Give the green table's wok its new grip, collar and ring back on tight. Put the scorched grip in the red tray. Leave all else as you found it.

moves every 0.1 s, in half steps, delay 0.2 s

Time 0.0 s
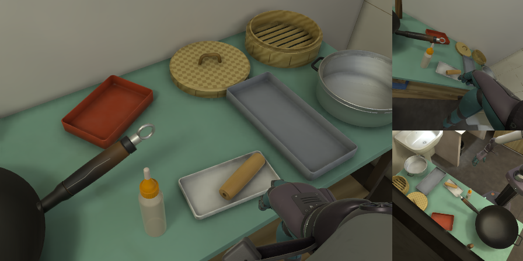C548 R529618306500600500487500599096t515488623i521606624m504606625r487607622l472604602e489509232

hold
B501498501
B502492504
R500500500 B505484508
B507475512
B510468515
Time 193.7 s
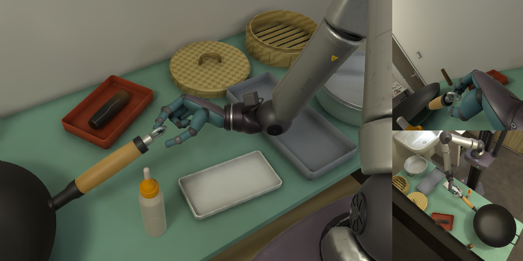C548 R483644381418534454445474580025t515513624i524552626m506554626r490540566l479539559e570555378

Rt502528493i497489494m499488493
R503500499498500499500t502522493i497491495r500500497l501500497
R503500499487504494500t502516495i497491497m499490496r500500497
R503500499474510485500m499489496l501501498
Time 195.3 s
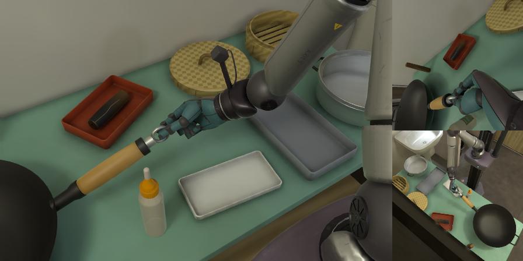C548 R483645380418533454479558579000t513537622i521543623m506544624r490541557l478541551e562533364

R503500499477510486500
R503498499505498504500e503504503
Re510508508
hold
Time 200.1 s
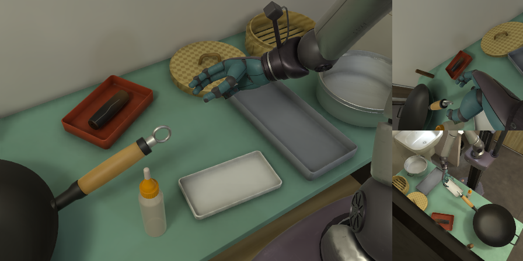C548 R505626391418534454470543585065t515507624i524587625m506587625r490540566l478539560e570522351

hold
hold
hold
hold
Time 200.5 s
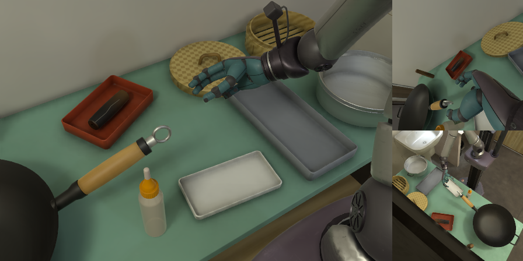C548 R504626391418534454470543585065t515507624i524587625m506587625r490540566l478539560e570522351

hold
hold
hold
hold
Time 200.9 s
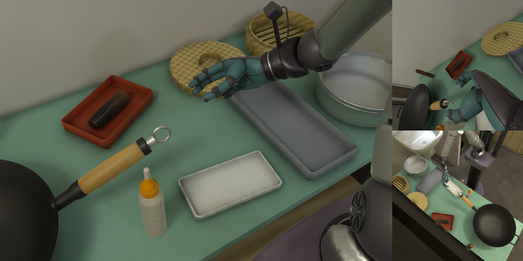C548 R504626391418534454470543585065t515507624i524587625m506587625r490540566l478539560e570522351

done
